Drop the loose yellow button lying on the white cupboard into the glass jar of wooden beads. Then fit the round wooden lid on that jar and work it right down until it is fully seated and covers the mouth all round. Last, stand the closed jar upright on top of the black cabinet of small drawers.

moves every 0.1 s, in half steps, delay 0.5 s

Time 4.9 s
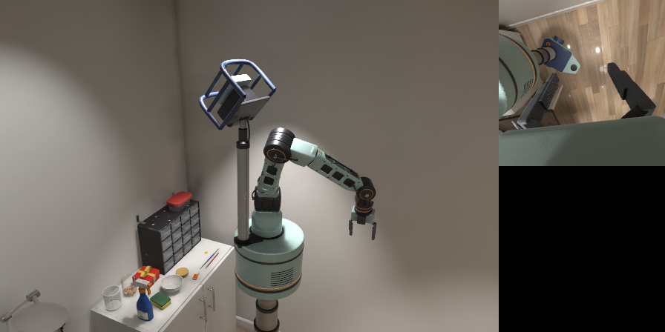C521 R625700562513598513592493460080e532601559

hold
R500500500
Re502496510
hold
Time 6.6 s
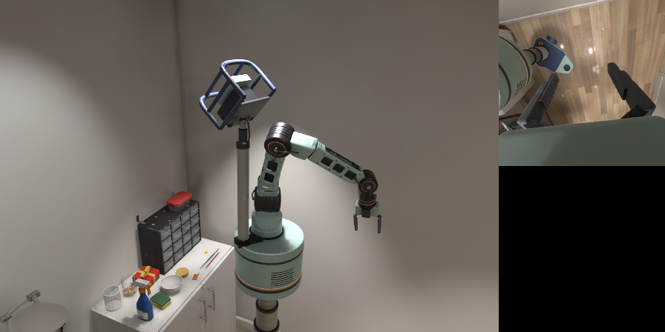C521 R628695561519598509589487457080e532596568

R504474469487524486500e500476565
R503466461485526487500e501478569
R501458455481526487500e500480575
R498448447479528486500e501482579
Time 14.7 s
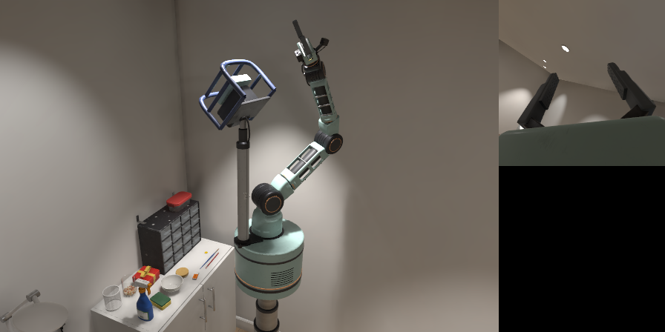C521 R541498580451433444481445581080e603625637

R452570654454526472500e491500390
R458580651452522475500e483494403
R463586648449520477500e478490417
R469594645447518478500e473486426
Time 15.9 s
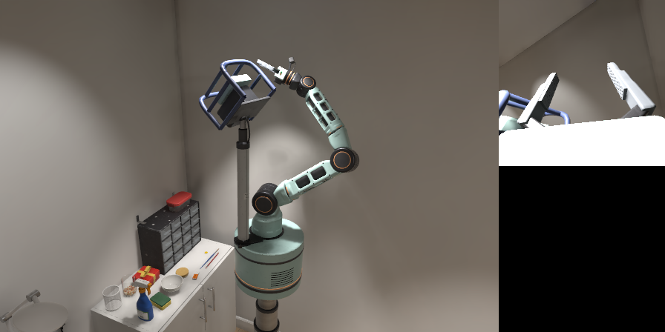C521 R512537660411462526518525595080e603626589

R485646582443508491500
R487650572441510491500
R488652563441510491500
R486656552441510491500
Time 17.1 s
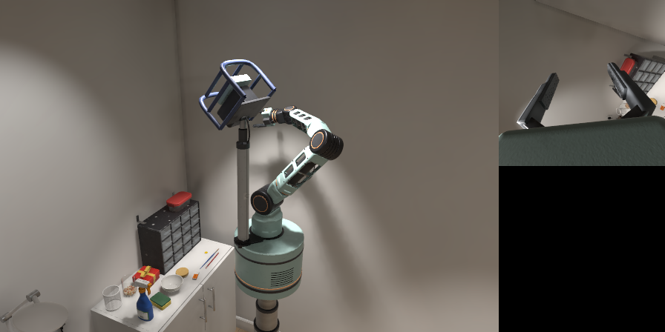C521 R503617704416526548540590520080e578604585

R494606471460510491500
R497574476472506493500
R501546484481504496500
R500522492
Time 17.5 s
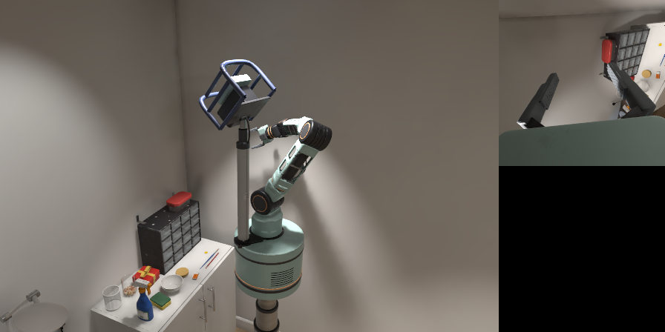C521 R501648703422548539545588482080e566596590

hold
hold
hold
hold
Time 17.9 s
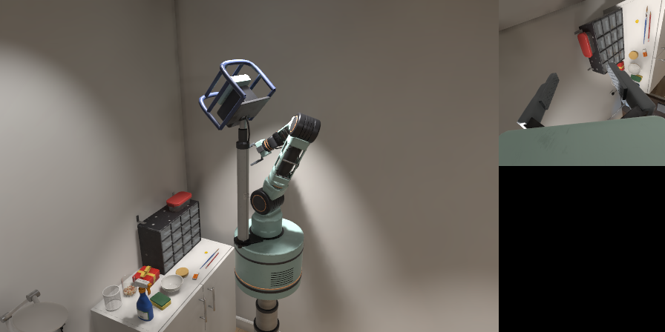C521 R500666698426561530548578460080e559592595

R500500500
R502506502501498496500
R503514506505498493500e485492509
R506524509508496488500e475488517
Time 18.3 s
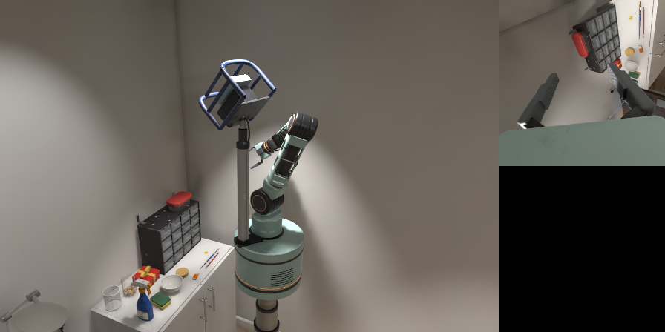C521 R500668698427562529548577457080e558591596

R509532513509492484500e464484523
R513542514510490480500e455482531
R516550517512488475500e448480538
R520560519513486473500e442480546
R524566518514482469500e435480553
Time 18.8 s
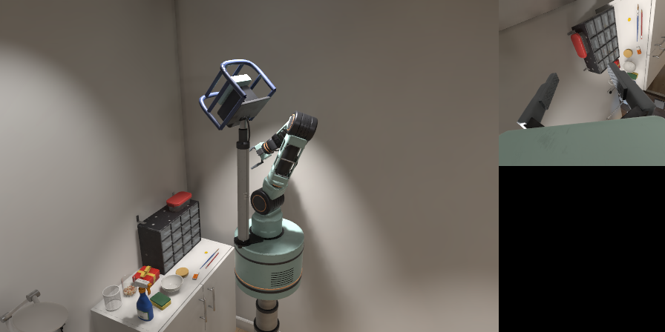C521 R500670698428563529550576459080e556590597

R532574518514480467500e431484562
R538580515512478465500e430486571
R541586510510476466500e432492578
R538588507506474466500
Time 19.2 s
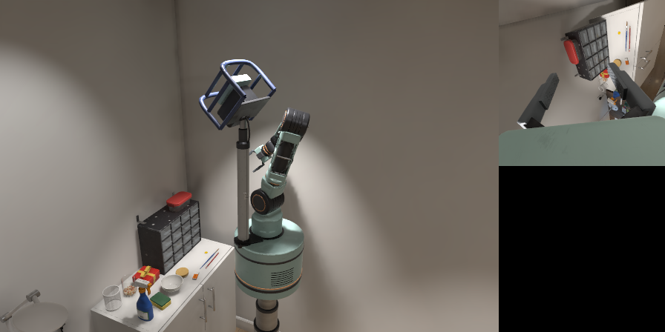C521 R503678701435570529563571468080e547587604

R509590504494482469500
R474590503480492471500e430508591
R449592500474500472500e430516593
R444594493473502477500e436520592
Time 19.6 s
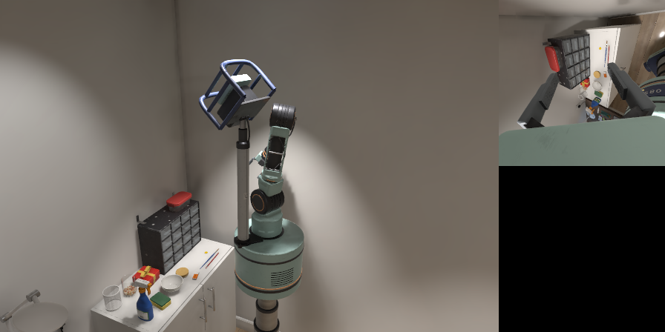C521 R509694705449581527581556485080e534584616

R444592486475502478500e440526589
R446588482478502482500e447530584
R447584478479502486500e454532576
R452576473481502487500e460532569
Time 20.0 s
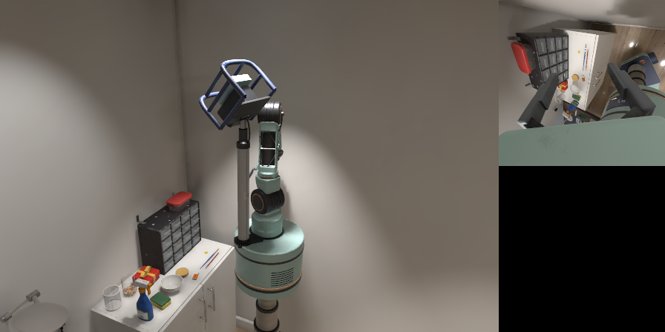C521 R508709705461590518591541489080e520585633

R458568473484502491500e467530561
R463558475486502492500e473526552
R467548478489502496500e480524543
R474536481493500495500e486520531
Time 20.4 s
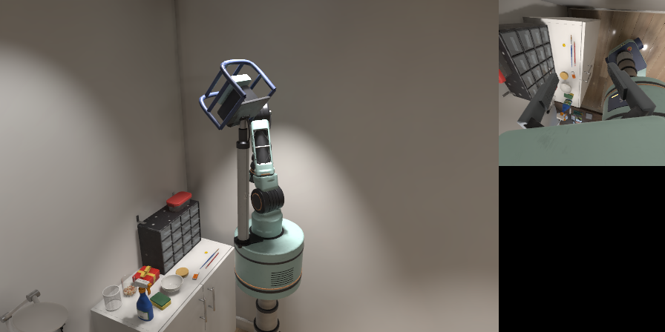C521 R497728702475597502595525482080e510590649

R485524485495500497500
R492512489
R497504496
hold
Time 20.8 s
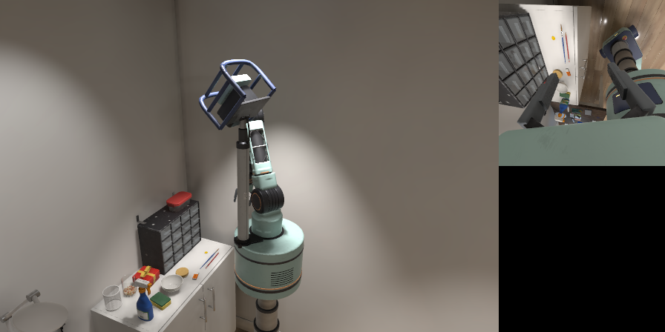C521 R490738698480598494596518479080e504596659

hold
R490512500503496495500
R480526502508492486500
R464544505514486477500
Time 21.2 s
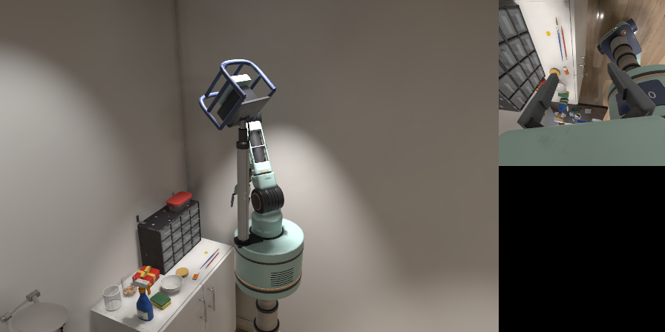C521 R487743696482598491596516479080e502598662

R454554507517484472500
R451560508521480470500
R449564510520480468500
R445570511522478467500
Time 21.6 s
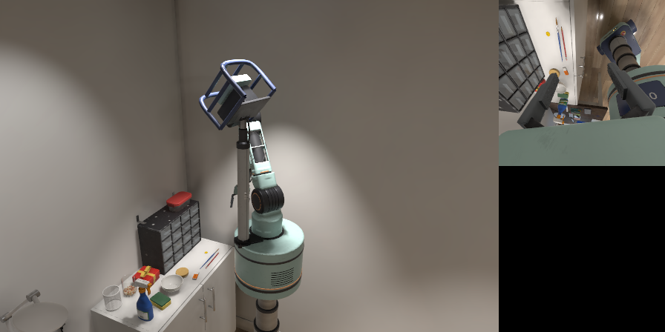C521 R486745696485599493597513481080e499599662

R439574512523474471500
R433580513522468477500
R432584515519464484460
R432586515517460491460
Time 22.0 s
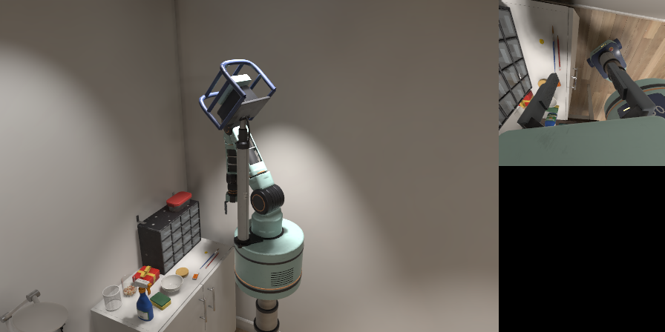C521 R476757698507600505600493495080e477607660

R433586513512458500460
R437582512508458509500
R443576511505458513460
R447572510501458518478
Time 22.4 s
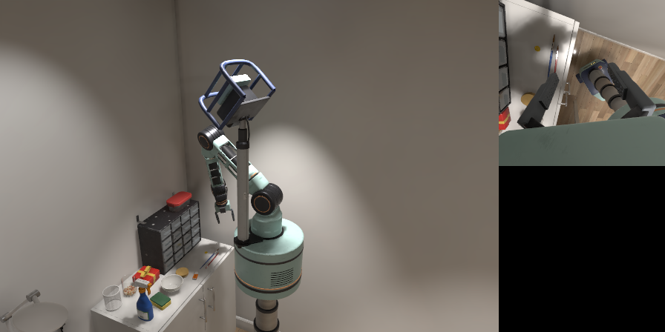C521 R465770700517597519598480510080e451625652

R448568506498458521500
R447570508496460523500
R447574510496460523500
R447586512496462523500
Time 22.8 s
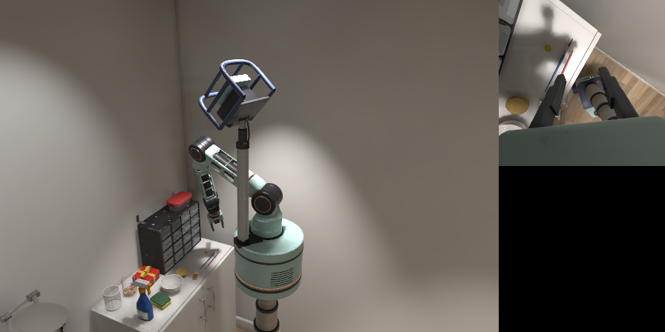C521 R453786702509595529592481535040e445638657

R450592514498468519500
R464584515498478513500
R476566515
R490536510
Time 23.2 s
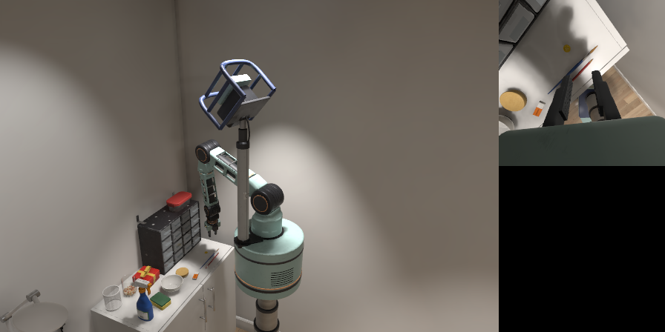C521 R444799703490596527581493558029e451648675

R497514505
hold
hold
hold
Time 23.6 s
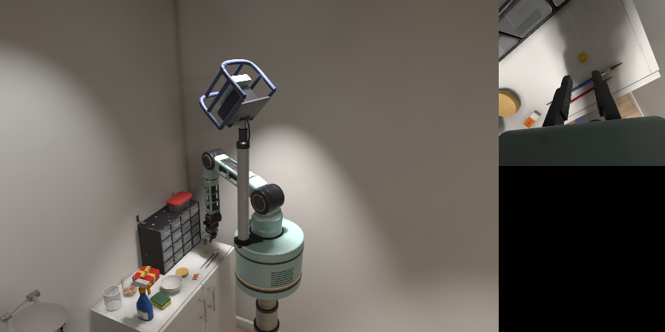C521 R436815706478595523572500570029e455664687

R495516505
R492534512
R487554517
R483560520
R485556517500500502500
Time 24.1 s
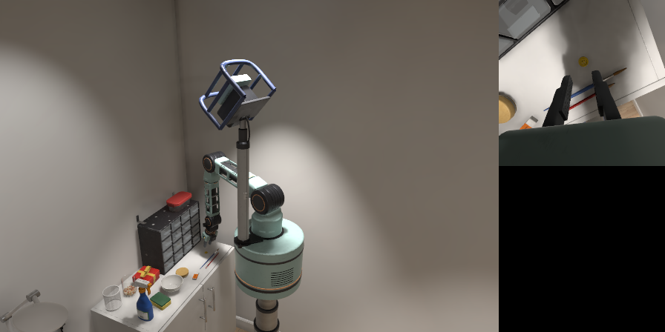C521 R436817706477595523572500570029e456666688

R489544514
R495526507
R498510502
hold
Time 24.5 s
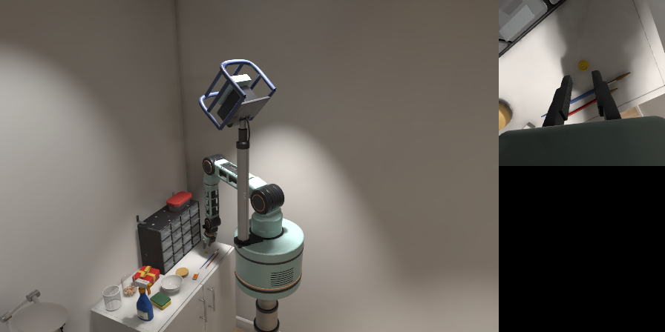C521 R434824708477595523572500570029e455674689

hold
hold
hold
R502502500
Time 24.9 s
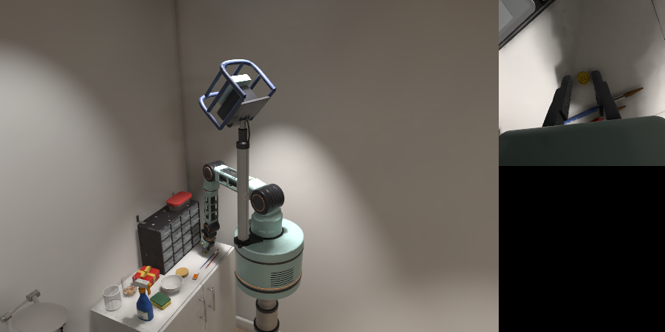C521 R432831711477594523572501570029e455681690

R502506502
R500510502
R498510502
R498510502
R500500500
hold
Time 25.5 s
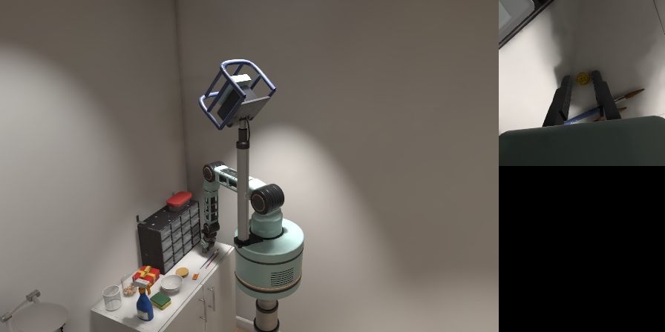C521 R432832711477594523572501570029e455681690

hold
hold
hold
hold
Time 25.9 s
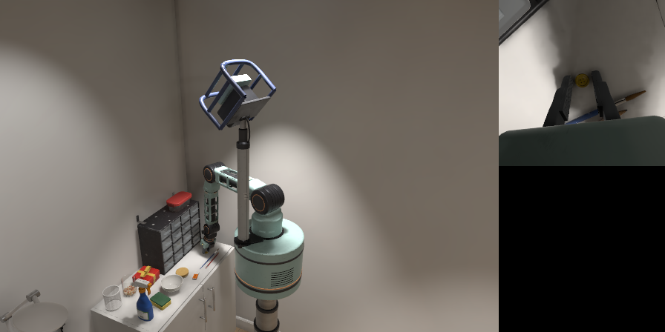C521 R432833711477594523572500570029e455682690

R500500500500500500490
R498502500
hold
hold
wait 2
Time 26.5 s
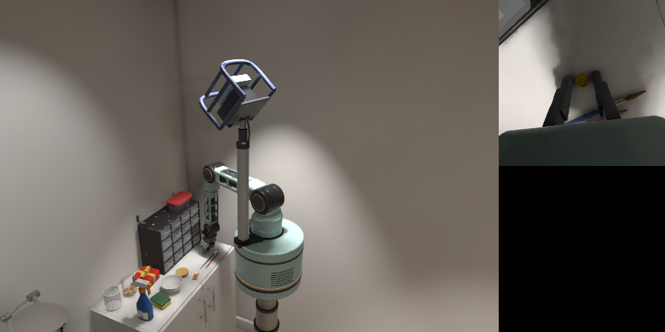C521 R432833711477594523572500570029e455682690

hold
R502480491500498500500
R502458479500494500500
R485442452500488500500
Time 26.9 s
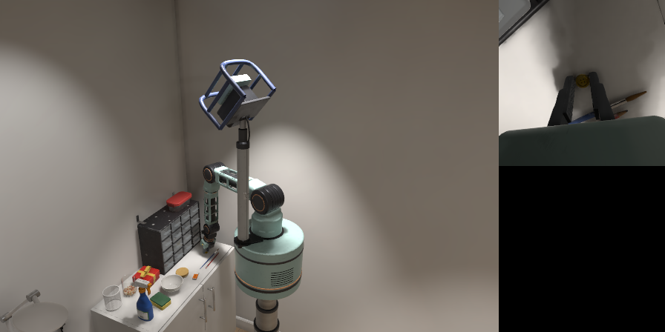C521 R432833711477594523572500570021e455682690

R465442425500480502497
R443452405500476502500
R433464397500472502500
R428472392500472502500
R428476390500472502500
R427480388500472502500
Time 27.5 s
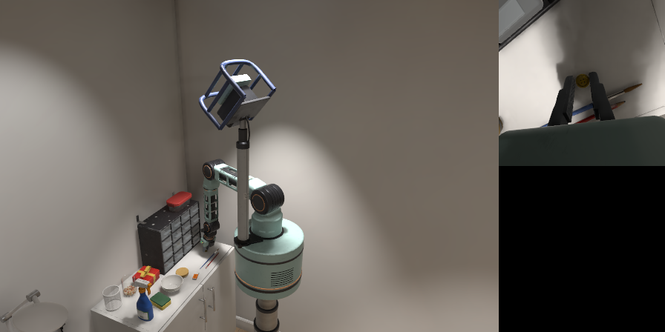C521 R431826706475594522568501573021e452673686

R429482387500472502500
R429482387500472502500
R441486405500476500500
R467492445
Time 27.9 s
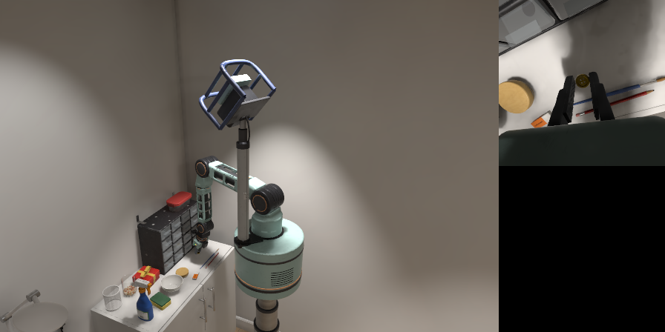C521 R417818684470594517552501585018e443668673

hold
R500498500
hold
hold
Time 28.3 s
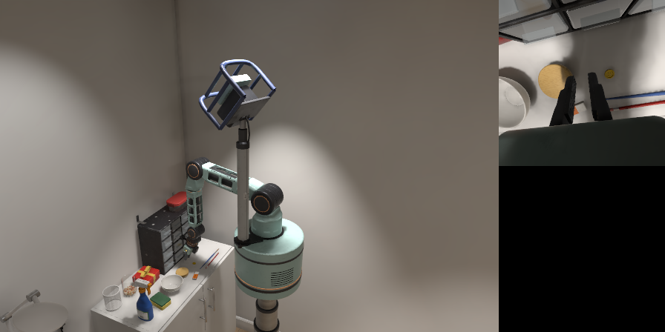C521 R406816666467594512538501592018e434665658

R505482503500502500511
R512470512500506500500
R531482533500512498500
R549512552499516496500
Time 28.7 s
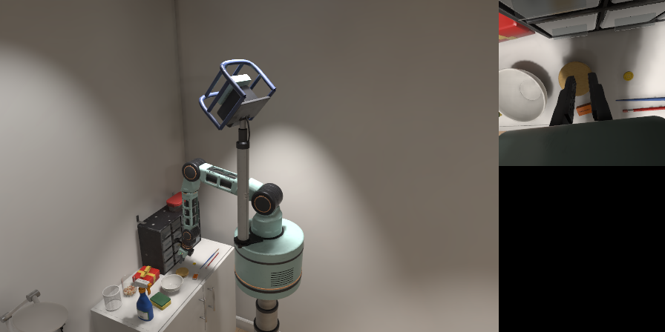C521 R403815661467594511535501594018e434665656

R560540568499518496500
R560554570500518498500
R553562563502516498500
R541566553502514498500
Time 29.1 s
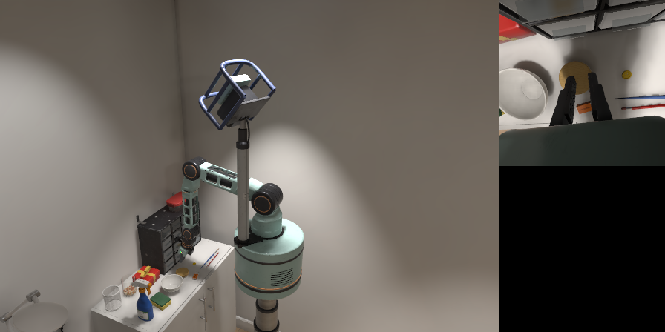C521 R404812662467594512537501593024e435661657

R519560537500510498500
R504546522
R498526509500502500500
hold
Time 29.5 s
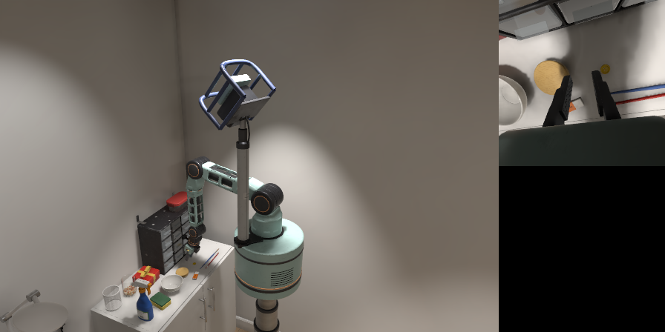C521 R415819674471594515547501588029e439669668

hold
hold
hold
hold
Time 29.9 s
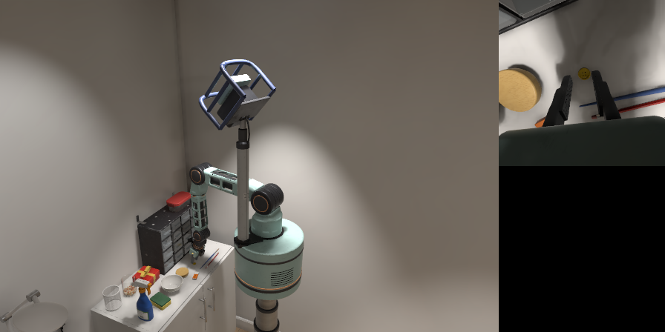C521 R418830681473595516552500585029e440678671

R500502500
R500506502
R498508502
R498508502
R496508503
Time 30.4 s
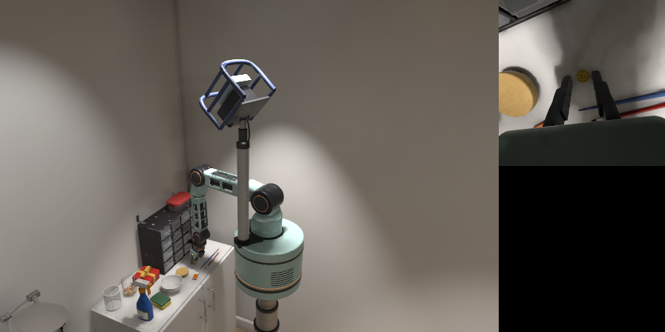C521 R418830681473595517552500585029e440679671

R496510503
R496510503
R498510500
R500500500
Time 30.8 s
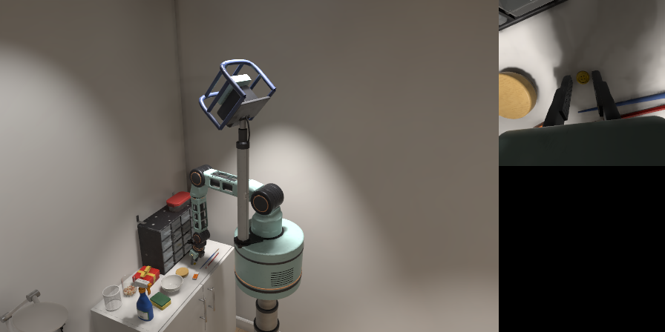C521 R417831681473595517552500585029e440680671

hold
hold
hold
hold
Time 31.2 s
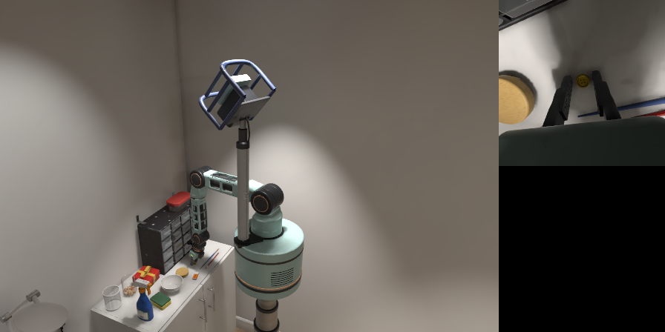C521 R417833682472595517552500585029e440681671

hold
R502500500500500500488
R502502500
R500502500
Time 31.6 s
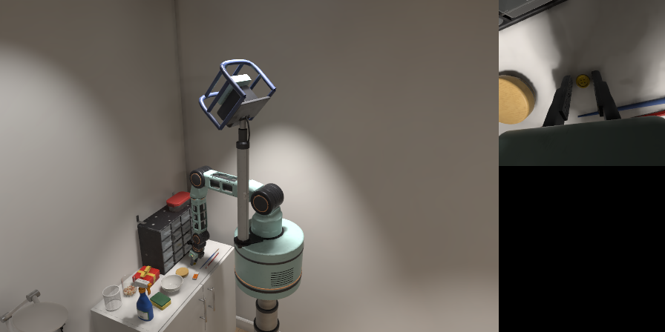C521 R417833682473595517552500585029e440681671

hold
hold
R500502500
hold
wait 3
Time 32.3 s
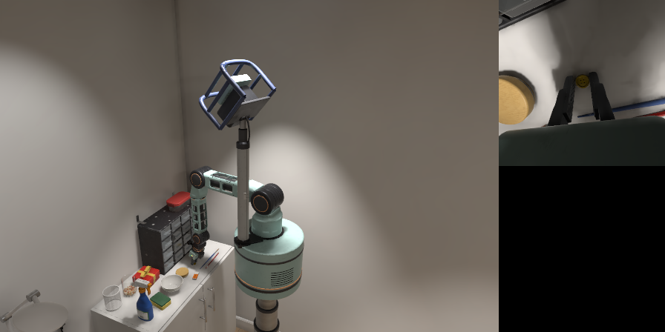C521 R417833682473595517552500585021e440682671

R505482493
R505460485500496500500
R489438463500490500500
R469432443500482502500
R446442421500478502500
R433454407500474502500
R428466400500474502500
R427472398500474502500
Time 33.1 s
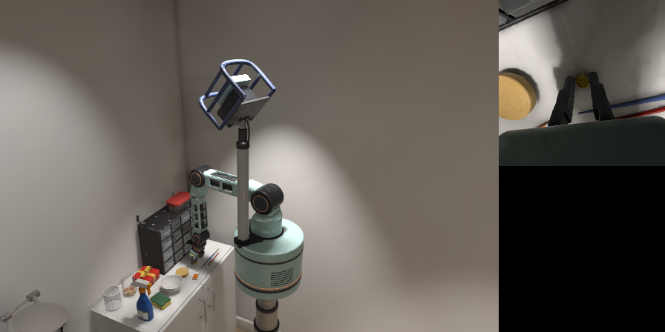C521 R417829680472595516551500586021e439676670

R427476396500474502500
R427476398500474502500
R426474400501474504500
R421470405501472504500
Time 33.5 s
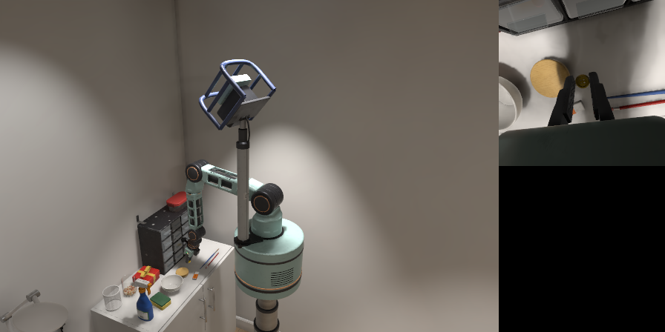C521 R408819666469594512538500593021e434667657

R414462415501472504500
R410454424500472502500
R405444439500472502500
R399438452498472502500
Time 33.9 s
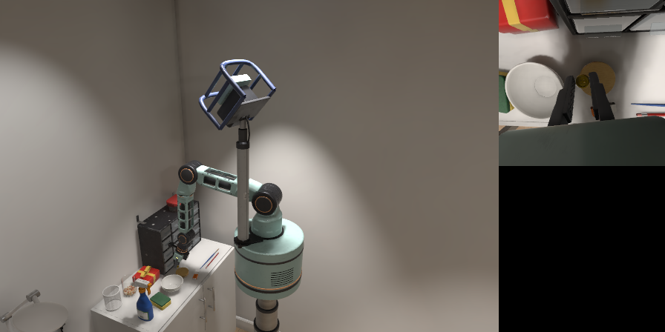C521 R395814646466594507522501598021e429664642

R395442463498472502500
R392452466500474502500
R390472468501474504500
R394492466501476504500
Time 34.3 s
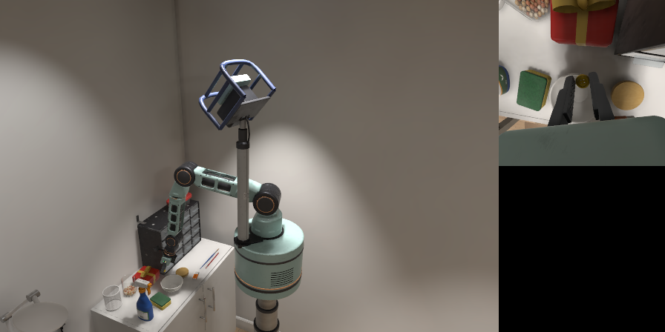C521 R379807631464593501504500600021e427659631

R416514476500482502500
R442522483500488502500
R472518491
hold
